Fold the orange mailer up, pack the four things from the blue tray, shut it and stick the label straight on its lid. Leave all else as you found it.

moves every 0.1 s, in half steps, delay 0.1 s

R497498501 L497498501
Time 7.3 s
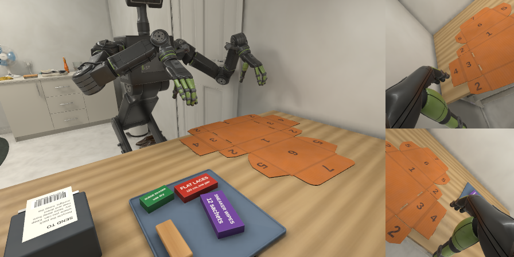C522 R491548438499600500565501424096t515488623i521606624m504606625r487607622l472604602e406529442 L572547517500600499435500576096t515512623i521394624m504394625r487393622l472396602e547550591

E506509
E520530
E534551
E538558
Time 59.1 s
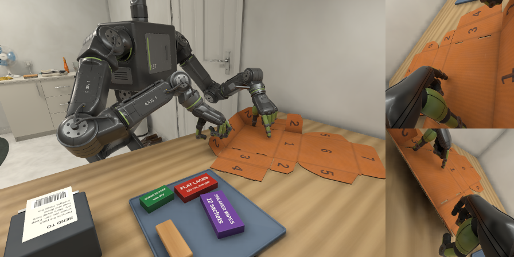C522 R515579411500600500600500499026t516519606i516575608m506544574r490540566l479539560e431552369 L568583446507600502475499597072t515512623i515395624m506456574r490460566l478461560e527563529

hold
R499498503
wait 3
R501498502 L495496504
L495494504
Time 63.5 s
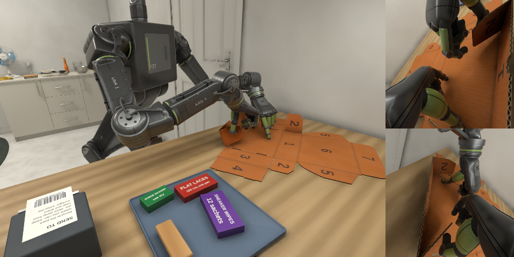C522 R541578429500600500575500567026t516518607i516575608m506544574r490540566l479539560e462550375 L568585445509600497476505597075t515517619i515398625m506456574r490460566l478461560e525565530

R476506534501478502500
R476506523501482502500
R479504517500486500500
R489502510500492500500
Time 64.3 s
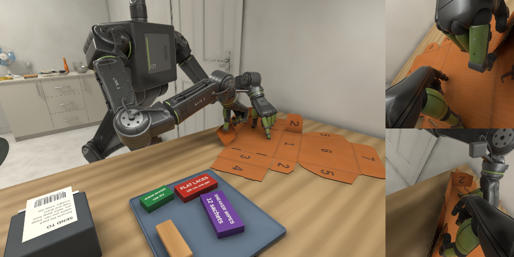C522 R536576435500600500561500579026t516519606i516575608m506544574r490540566l479539560e465548376 L568585445509600498476505597075t515517619i515398625m506456574r490460566l478461560e525565530

R527436465
R515460475 Li503511503
R506488490
hold
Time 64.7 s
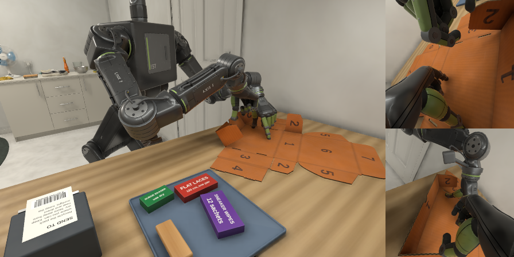C522 R541565429500600500561500579026t516519606i516575608m506544574r490540566l479539560e468543374 L568585445509600498476505597075t515517620i515398625m506456574r490460566l478461560e525565530

hold
Li503510503
Li504510502
R504502500 Li504509502
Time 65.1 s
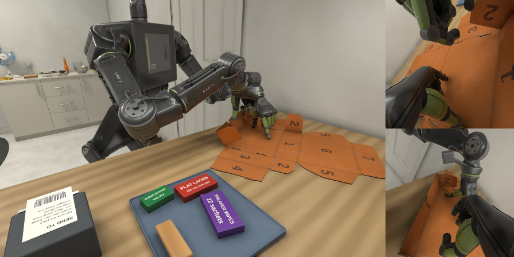C522 R541565429500600500561500579026t516519606i516575608m506544574r490540566l479539560e468543374 L568585445509600498475504597075t515517620i515398625m506456574r490460566l478461560e525565530

R506502499 L496542511i504508502
Li503506502
Li503505501
Li503504501
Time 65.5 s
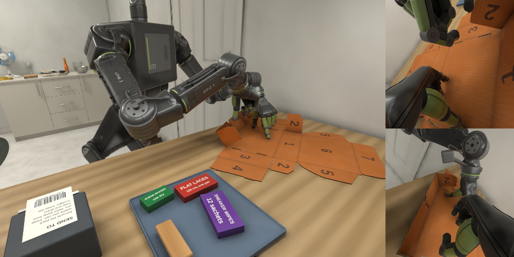C522 R541566429500600500561500579026t516519606i516575608m506544574r490540566l479539560e468543374 L568585445509600498475504597075t515517619i515399625m506456574r490460566l478461560e525565530

Li503503501
R503500492 Li503502501
R505500473501502497500 Li503501501
R506498448500504496500
R508498420500506496500 Li503501501
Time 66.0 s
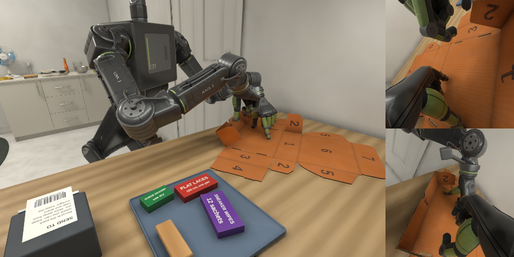C522 R542565423502600500562499578026t516519606i516575608m506544574r490540566l479539560e465543372 L568585445509600498475504597075t515516620i515397625m506456574r490460566l478461560e525565530

R510498406499508494500 Li503501500
R511498399500508491500
R516504399500510491500 Li503500500
R527514405500510491500 Li503499500
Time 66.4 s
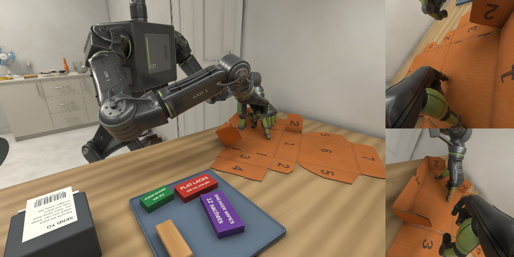C522 R544565402509600500567494574026t516519606i516575608m506544574r490540566l479539560e458540366 L568585445509600499475504597075t515516620i515398625m506456574r490460566l478461560e525565530

R543528415498510492500
R556544433498510492500 Li503498500
R565558446498508492500 Li503498500
R564566458498508492500 Li503498499
